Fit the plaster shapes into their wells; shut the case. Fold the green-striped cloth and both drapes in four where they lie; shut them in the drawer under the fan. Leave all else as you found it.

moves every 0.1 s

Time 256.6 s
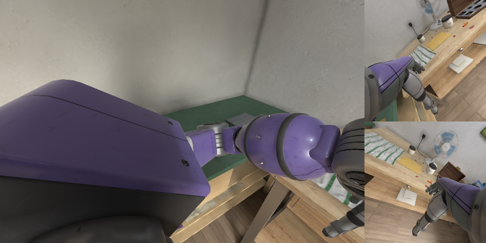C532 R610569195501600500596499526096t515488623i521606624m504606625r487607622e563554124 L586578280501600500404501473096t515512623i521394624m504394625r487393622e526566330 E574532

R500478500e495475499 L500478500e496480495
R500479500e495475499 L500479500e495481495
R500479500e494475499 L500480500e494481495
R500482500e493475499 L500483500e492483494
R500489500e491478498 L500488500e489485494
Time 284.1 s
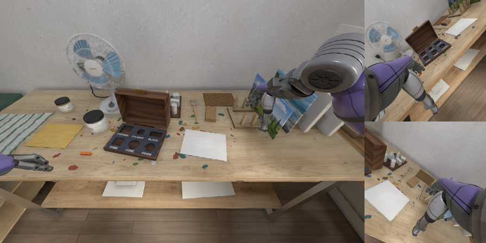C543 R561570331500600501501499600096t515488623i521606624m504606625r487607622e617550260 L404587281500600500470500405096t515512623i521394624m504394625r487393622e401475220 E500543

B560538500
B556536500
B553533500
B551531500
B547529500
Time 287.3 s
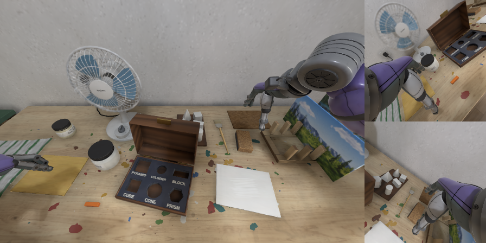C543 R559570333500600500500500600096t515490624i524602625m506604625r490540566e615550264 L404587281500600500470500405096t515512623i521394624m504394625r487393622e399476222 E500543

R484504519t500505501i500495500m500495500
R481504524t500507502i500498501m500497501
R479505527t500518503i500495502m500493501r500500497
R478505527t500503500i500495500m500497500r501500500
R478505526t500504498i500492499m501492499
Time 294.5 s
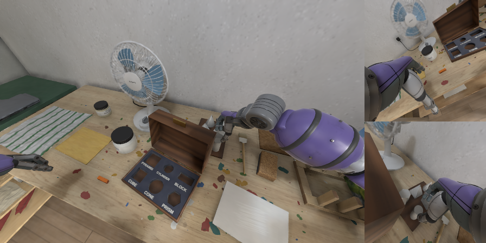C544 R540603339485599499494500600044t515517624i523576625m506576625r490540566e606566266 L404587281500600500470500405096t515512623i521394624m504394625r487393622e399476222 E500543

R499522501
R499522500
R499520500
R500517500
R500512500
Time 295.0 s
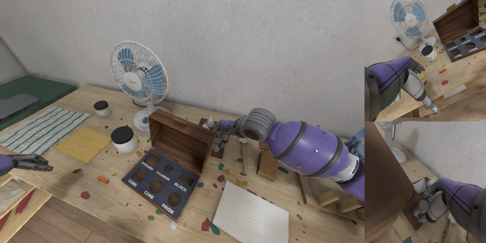C544 R540613339485599499493500600044t515517624i523576625m506576625r490540566e605570264 L404587281500600500470500405096t515512623i521394624m504394625r487393622e399476222 E500543

R500508500
R500505500
hold
hold
hold
Rt500505500i500495500m500495500
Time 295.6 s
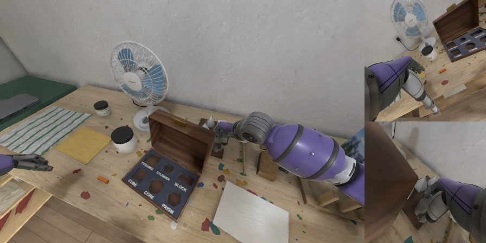C544 R540616339485599499493500600044t515517624i523576625m506576625r490540566e605571264 L404587281500600500470500405096t515512623i521394624m504394625r487393622e399476222 E500543

hold
Ri500495500m500495500
Rt500504500i500495500m500495500
Rt500504500i500495500m500495500
Rt500504500i500495500m500495500
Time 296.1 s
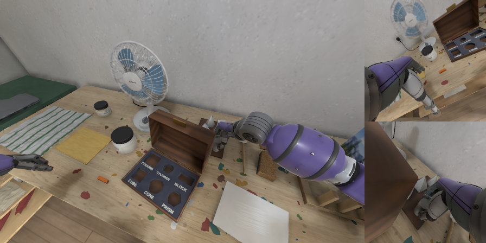C544 R540616339485599499493500600029t515524624i523568626m506568625r490540566e605571264 L404587281500600500470500405096t515512623i521394624m504394625r487393622e399475222 E500543

Rt500504500i500494500m500495500
Rt499500500i500499500m500495500
Rt500503499i500498499m500499499
Rt500510498i500496499m500498499r500500499
Rt501515496i499494498m500496498r500500497
Rt501511498i499495499m500496499
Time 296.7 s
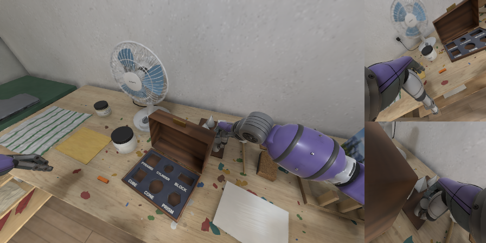C544 R540616339485599499493500600026t515525624i524566626m506566625r490540565e605571264 L404587281500600500470500405096t515512623i521394624m504394625r487393622e399476222 E500543

Rt501511497i499494498m500495498r500500497
Rt501510498i499493498r500500497
Rt501511498
Rr500500497
Rt502512497r500501497
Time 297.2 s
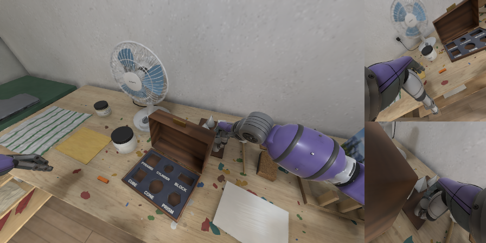C544 R540616339485599499493500600025t515525624i524566625m506565625r490540560e605571264 L404587281500600500470500405096t515512623i521394624m504394625r487393622e399475222 E500543

R500495500m500495498
R501487500t502513497r500501498
R501476500i499493498m500494498r500501498
R501467499
R500462499500502500500i499492498r500501499
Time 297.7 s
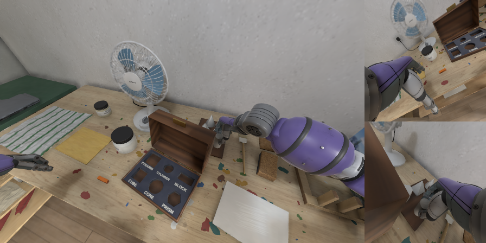C544 R540607339485599499493500600025t515526624i524566625m506565625r490542557e606567265 L404587281500600500470500405096t515512623i521394624m504394625r487393622e399475222 E500543

R499461499500504500500t501515496r500501499
R498461499500505500500
R497461498500505500500
R496461498500506500500
R496462499499506500500
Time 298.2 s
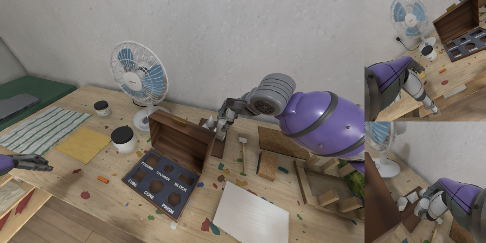C544 R539586338485599501502499600025t515526624i524566625m506565625r490543556e605561271 L404587281500600500470500405096t515512623i521394624m504394625r487393622e399476222 E500543

R496461499499506500500e490489517
R496461499500505500500
R495465496500505500500
R492469493500506499500
R486477487500507499500
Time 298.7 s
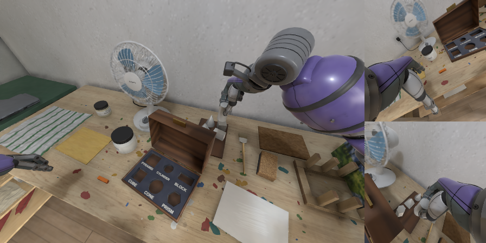C544 R536567337485599502513500599025t515526624i524566625m506565625r490543556e600554280 L404587281500600500470500405096t515512623i521394624m504394625r487393622e399476222 E500543

R480485482500507500500e489482515
R476491478500507500500e491477514
R474494474500507500500e488475516
R472497473499507500500e483476517
R473497473499507500500e481475517
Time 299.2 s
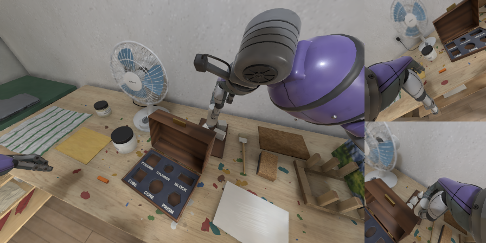C544 R524562325486599504526500597025t515526624i524566625m506565625r490543556e593543288 L404587281500600500470500405096t515512623i521394624m504394625r487393622e399475222 E500543

R471496473500507500500e475472518
R472498473499507500500e472472518
R472498474499508500500e470467516
R473500476499508500500t502514497m500493498e468465513
R475505481500506500500e471469509
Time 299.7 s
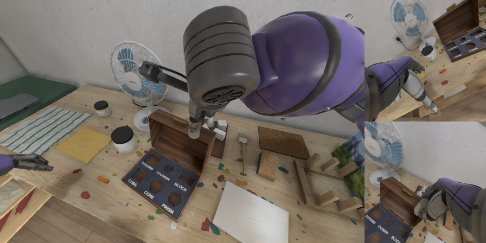C544 R509561311486599506539499592025t515526624i524566625m506565625r490543556e579527297 L404587281500600500470500405096t515512623i521394624m504394625r487393622e399476222 E500543

R476514486500504500500e473478508
R479522493e477483505
R481529499e481489504
R482532502e480490503
R482533503e479501504
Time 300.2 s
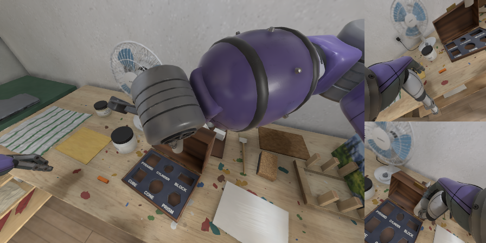C544 R498573308487599507542499591025t516526624i524566625m507565625r490543556e566518299 L404587281500600500470500405096t515512623i521394624m504394625r487393622e399475222 E500543

R482534503e478511505
R482534503e480519506
R484535503
R487534504
R491535506
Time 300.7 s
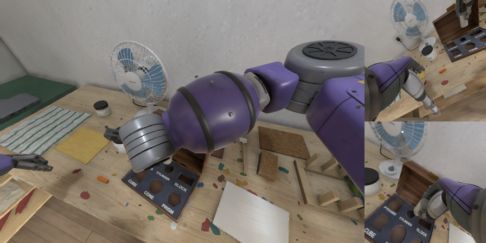C544 R489591309487599506542500591025t516526624i524566625m507565625r490543556e555527302 L404587281500600500470500405096t515512623i521394624m504394625r487393622e399475222 E500543

R496536508
R500533508
R502529508
R503523507
R502517505
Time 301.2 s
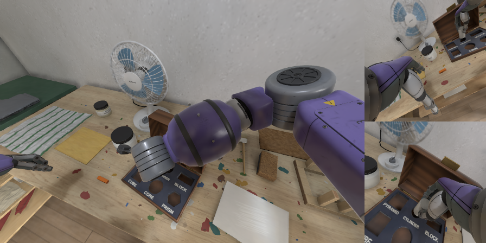C544 R488608314487599506542500591025t516526624i524566625m507565625r490543556e554537302 L404587281500600500470500405096t515512623i521394624m504394625r487393622e399475222 E500543

R502511503
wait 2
R500500500
hold
R500501500
R500503500
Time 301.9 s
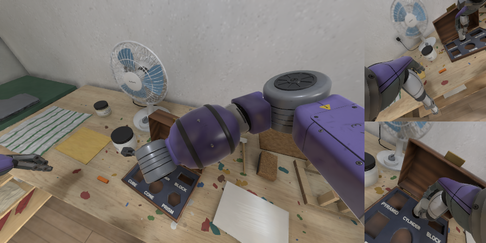C544 R489611314487599507542500591025t516526624i524566625m507565625r490543556e554538302 L404587281500600500470500405096t515512623i521394624m504394625r487393622e399475222 E500543

R500504500
R500504500
R500504500
R500504500
R500504500
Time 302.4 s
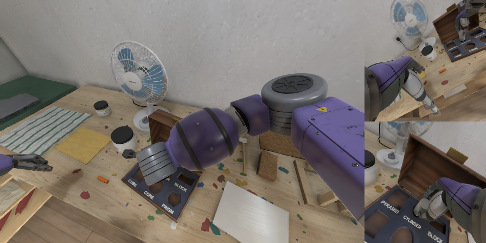C544 R489613314487599507542500591025t516526624i524566625m507565625r490543556e554540302 L404587281500600500470500405096t515512623i521394624m504394625r487393622e399475222 E500543

R500504500
R500504500
R500504500
R500504500
R500504500
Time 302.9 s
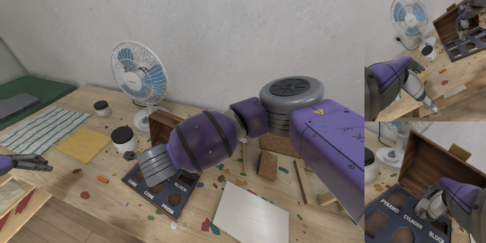C544 R489615315487599507542500591025t516526624i524566625m507565625r490543556e553541302 L404587281500600500470500405096t515512623i521394624m504394625r487393622e399475222 E500543

R500504500
R500504500
R500503500
R500500500
hold
hold
